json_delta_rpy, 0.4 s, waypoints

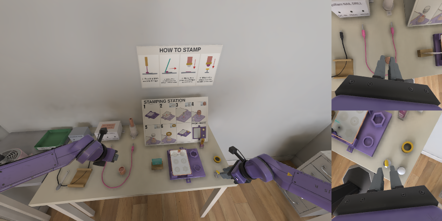R 419 -293 847, 32 28 -90, 65 -76 0, 21. L 468 249 918, 41 -8 -91, -20 -98 -1, 14. Base. Camera 137 -1 1464, 78 -1 -62, -1 -100 0

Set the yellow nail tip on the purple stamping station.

{"right": {"position": {"x": 11.0, "y": 8.4, "z": -15.2}, "rotation": {"roll": -4.4, "pitch": 4.8, "yaw": -3.0}}, "left": {"position": {"x": 0.1, "y": 0.7, "z": -0.1}, "rotation": {"roll": -0.1, "pitch": 0.2, "yaw": 0.1}}}
